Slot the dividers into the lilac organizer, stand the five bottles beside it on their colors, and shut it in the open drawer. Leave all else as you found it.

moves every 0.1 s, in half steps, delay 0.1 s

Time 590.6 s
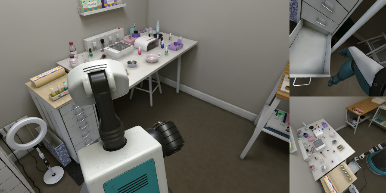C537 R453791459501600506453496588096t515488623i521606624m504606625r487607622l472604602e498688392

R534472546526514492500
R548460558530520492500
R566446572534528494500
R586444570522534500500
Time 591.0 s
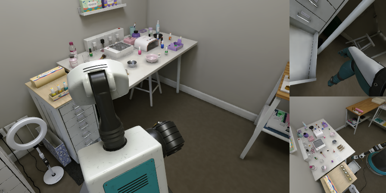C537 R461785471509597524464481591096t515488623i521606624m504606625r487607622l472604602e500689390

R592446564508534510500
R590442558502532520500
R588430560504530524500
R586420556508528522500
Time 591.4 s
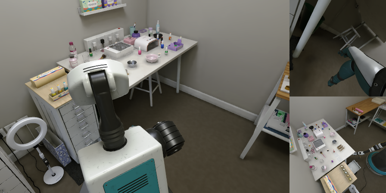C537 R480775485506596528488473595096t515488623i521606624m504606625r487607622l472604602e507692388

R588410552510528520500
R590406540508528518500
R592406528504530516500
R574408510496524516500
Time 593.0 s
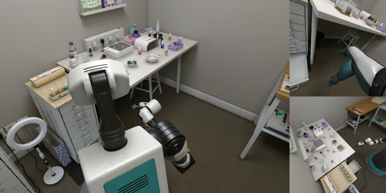C537 R493699464479597508483489598096t515488623i521606624m504606625r487607622l472604602e547692376

R552388442486512466500
R552406462486516470500
R532444482490512482500
hold
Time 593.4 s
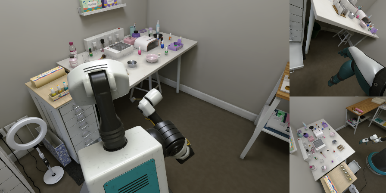C537 R503680453499600501487499599096t515488623i521606624m504606625r487607622l472604602e548688386

hold
hold
hold
hold
R498494498
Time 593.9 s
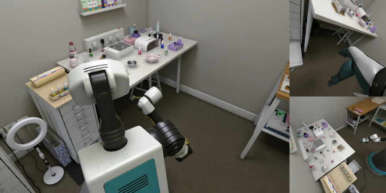C537 R504679453500600500488500599096t515488623i521606624m504606625r487607622l472604602e546687388

R496492498
hold
hold
hold
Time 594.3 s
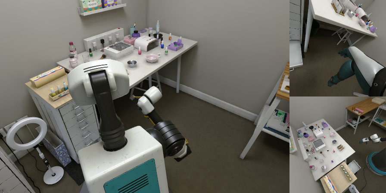C537 R504678453500600500488500599096t515488623i521606624m504606625r487607622l472604602e545688389

R500494498
R500486498502500500500e508486498
R498472498e502476494
R498458498502500502500e492464488
R498450496e486456486
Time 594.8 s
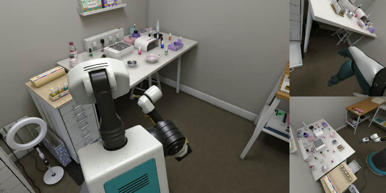C537 R504676453500600500488500599096t515488623i521606624m504606625r487607622l472604602e545685389

R500442496e484450488
R500440498e482448492
R498442500e484448492
R498450498e486452486
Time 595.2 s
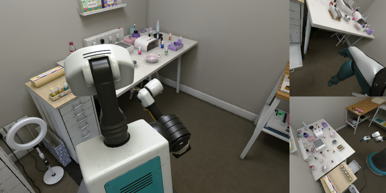C537 R504665453499600501488499599096t515488623i521606624m504606625r487607622l472604602e541676387

R498454498e490452484
R498454498e490452484
R500452498e492452486
R500452498e494452488
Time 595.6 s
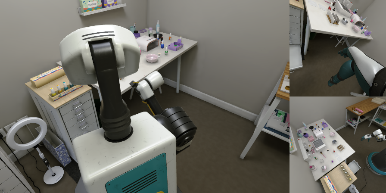C537 R504655453499600501488499599096t515488623i521606624m504606625r487607622l472604602e538666384

R498456498e494454486
R498456498e494454488
R498456498e496454488
R500454496e496452492
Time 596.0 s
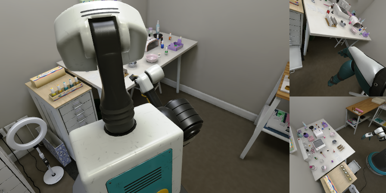C537 R504646453499600501488499599096t515488623i521606624m504606625r487607622l472604602e536656382

R500454498e498454492
R498456498e498454492
R498458498e498454490
R498456496e498454492
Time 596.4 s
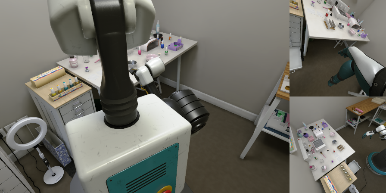C537 R504638453499600501488499599096t515488623i521606624m504606625r487607622l472604602e534646380

R500458498500500498500e500456492
R500466498e500456488
R498478498e504464486
hold
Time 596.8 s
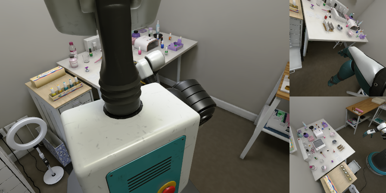C537 R504630453500600500488500599096t515488623i521606624m504606625r487607622l472604602e533637378

hold
R498496498500500500500
hold
hold
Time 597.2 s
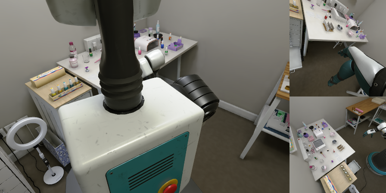C537 R504630453500600500488500599096t515488623i521606624m504606625r487607622l472604602e533635377

hold
hold
Ri501500500r500494501l500499501
R500496498i502500500m501500500r500467498l502482507
Rm502500500r502438474l505451500
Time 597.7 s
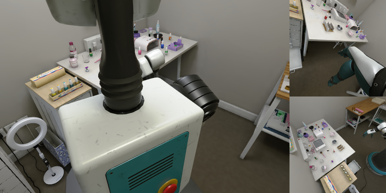C537 R504629453500600500488500599096t515488623i521606624m504606625r487606622l472604602e533635377

Ri502500500r502444453l507437474
Rr503468452l505456454
Rr502493472l503484458
Rr500499490l500499480
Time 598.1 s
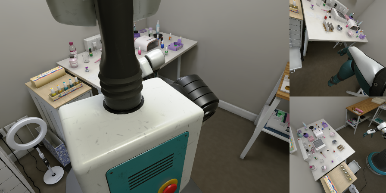C537 R504629453500600500488500599096t515488623i524605624m506606625r490540580l478539581e533635377

Rr500500494l501500494
R488498496500492500500t500510501i500486501m500489500r500501496l500500498
R468502494500478502500t500512501i500485501m500488500
R452504492502466502500t500513501i500487500m500488500
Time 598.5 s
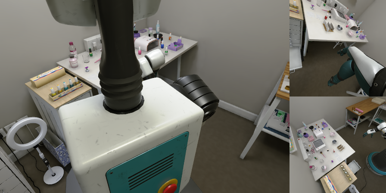C537 R503630453500600500487500599096t515490624i524602625m506604625r490540567l479538561e533635377

R446506492502462502500t500512500i500489500m500488500
R444508492502462502500t500513500i500488500m500488500
R446508494502462502500t500512500i500488500m500488500
R446508492502460502500t500512500i500488500m500488500
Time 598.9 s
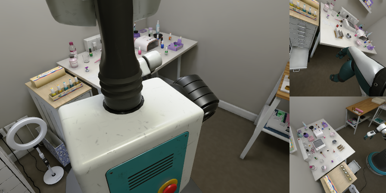C537 R493632452499600501463499593064t515507624i524584626m506587625r490540567l478539560e528636376

R446508492502460502500t500511500i500488500m500488500
R446508492502462504500t500510500i500488500m501488500
R444508492502462504500t500509500i500488500m501488500
R446506492500462502500t500510500i500494500m500489500
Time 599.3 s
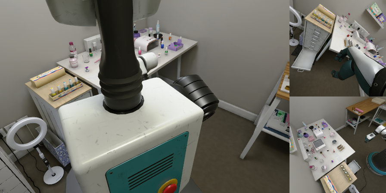C537 R483634451497600501441498581038t515519624i524570626m506574625r490540567l478539560e522636376

R446508492500462502500t500510500i500496500m500494500
R446506494502462502500t500504500m500496500
R446508492502460502500t500504500
R446506492502460502500t500503499i499497499m500496499r500500499l501500499
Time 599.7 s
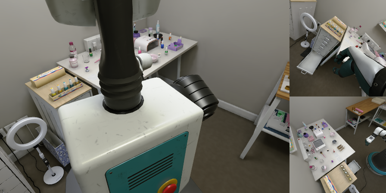C537 R471636450495600501420496559016t515531625i524562626m506562626r490540567l478539560e516635377

R446508492502460504500t500502500i500499500m500499500l501500500
R446508492502462504500
R446508492502462502500i500501500
R446508494502462502500
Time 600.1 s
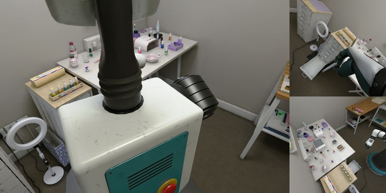C537 R460639449493600500406494535012t515533624i524560626m507560625r490540566l479539560e510632379

R444508492500460502500
R446508492500462502500
R446506492502462502500
R448508494502462502500
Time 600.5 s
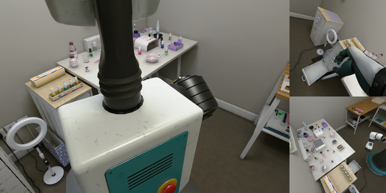C537 R449641448493600499401493508013t515533625i523561625m507560626r490540566l479539560e502628382

R446508494502462502500
R446508494502462502500
R446508492502462504500
R456504492502468502500
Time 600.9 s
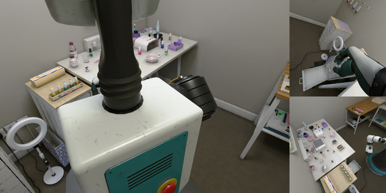C537 R438644447492600498402492481013t515533625i523561625m507560626r490540566l479539560e494621386

R476500494500482502500
hold
hold
hold
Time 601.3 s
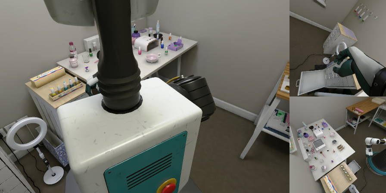C537 R432645446491600496406490466013t515533625i523561625m507560626r490540566l479539560e490616389

hold
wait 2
R500498496
hold
hold
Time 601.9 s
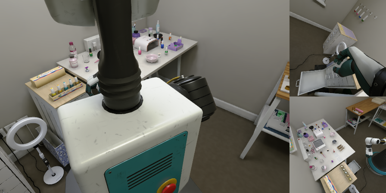C537 R432645446491600496406490466013t515533625i523561625m507560626r490540566l479539560e490616389

hold
B500499501
B501495503
B503489506
B506482509
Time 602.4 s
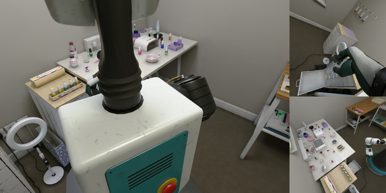C537 R432645446491600496407490466013t515533625i523561625m507560626r490540566l479539560e490616389

B508475512
B509468515
B511463518
B513459521
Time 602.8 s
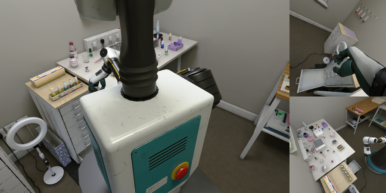C537 R435645453491600496408490462013t515533625i523561625m507560626r490540566l479539560e494616397

B514453524
B515449526
B517444529
B519440530
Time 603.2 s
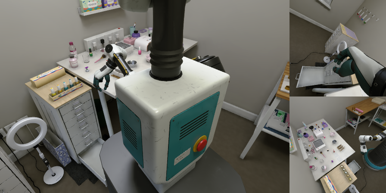C537 R439645464491600495411490455013t515533625i523561625m507560626r490540566l479539560e502616412

B520437532
B521435533
B521433534
B521431535
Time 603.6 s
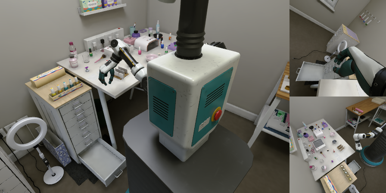C537 R444645480492600494416490447013t515533625i523561625m507560626r490540566l479539560e511616434

B522430536
B522431536
B522431535
B521431535
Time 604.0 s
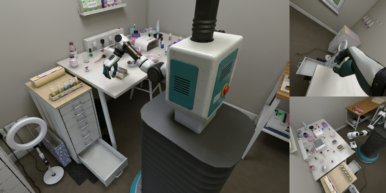C537 R446645498493600494422490438013t515533625i523561625m507560626r490540566l479539560e518616459

B521433534
B521435534
B520437532
B518441530
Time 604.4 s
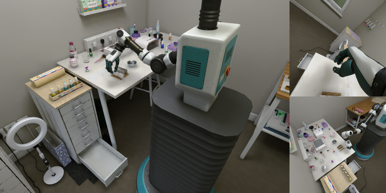C537 R447645515493600493429490431013t515533625i523561625m507560626r490540566l479539560e523616484

B517444528
B516447527
B515453524
B513458521
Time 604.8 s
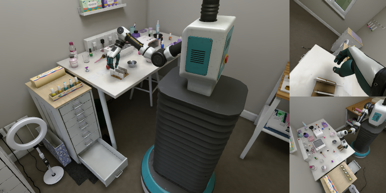C537 R447645529494600492435490425013t515533625i523561625m507560626r490540566l479539560e525616505

B511464518
B509469516
B507475513
B505481510
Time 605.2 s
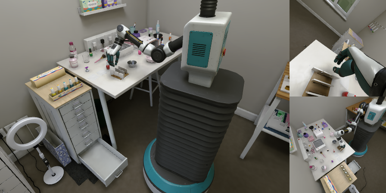C537 R446645537494600492439490422013t515533625i523561625m507560626r490540566l479539560e525616518

B504487506
B502494503
hold
hold
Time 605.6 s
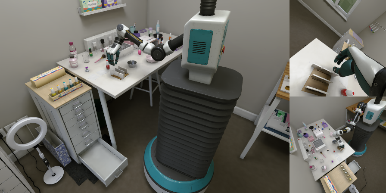C537 R445645540494600492440490420013t515533625i523561625m507560626r490540566l479539560e525616524

hold
hold
hold
hold
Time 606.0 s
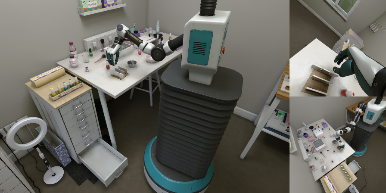C537 R445645540494600492440490420013t515533625i523561625m507560626r490540566l479539560e525616524

hold
hold
R504524498
R508550502
R510568504
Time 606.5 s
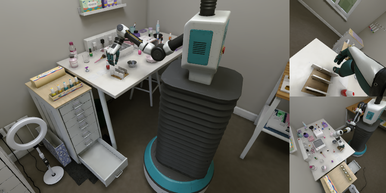C537 R445646540494600492440490420013t515533625i523561625m507560626r490540566l479539560e525616524

R508564502502502500500
R506558498
R504544498
R500522498
